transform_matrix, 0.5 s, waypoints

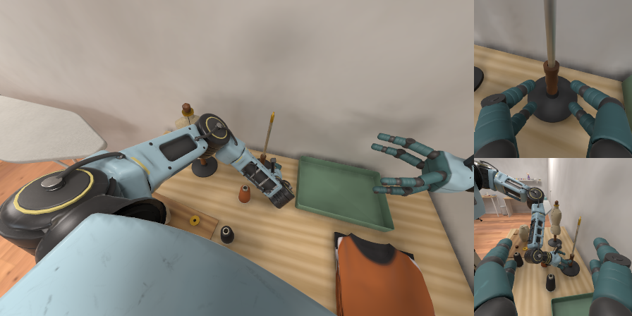R 461 -165 424, -8 97 -22, 100 8 3, 112, tips 19 -66 131, 19 66 131, -19 66 131, -19 -66 131. L 521 105 113, 70 45 -55, 53 -85 -1, 48, tips 19 32 131, 19 -32 131, -19 -33 131, -19 32 131. Base. Head 29 54. Camera 118 33 731, 51 28 -81, 48 -88 0
right matrix: -0.048 0.996 -0.075 0.461 0.220 0.084 0.972 -0.165 0.974 0.030 -0.223 0.424; gripper: 0.112; thumb: 0.019 -0.066 0.131; index: 0.019 0.066 0.131; middle: -0.019 0.066 0.131; ring: -0.019 -0.066 0.131
left matrix: 0.471 0.532 0.704 0.521 0.283 -0.847 0.450 0.105 0.835 -0.012 -0.549 0.113; gripper: 0.048; thumb: 0.019 0.032 0.131; index: 0.019 -0.032 0.131; middle: -0.019 -0.033 0.131; ring: -0.019 0.032 0.131
base: 0.000 0.000 0.000
head: 0.502 0.949

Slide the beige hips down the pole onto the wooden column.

right matrix: -0.049 0.996 -0.074 0.461 0.221 0.083 0.972 -0.165 0.974 0.031 -0.224 0.424
left matrix: 0.261 0.762 0.593 0.498 0.697 -0.573 0.431 0.101 0.668 0.301 -0.680 0.151; thumb: 0.019 0.033 0.131; ring: -0.019 0.032 0.132
head: 0.503 0.949
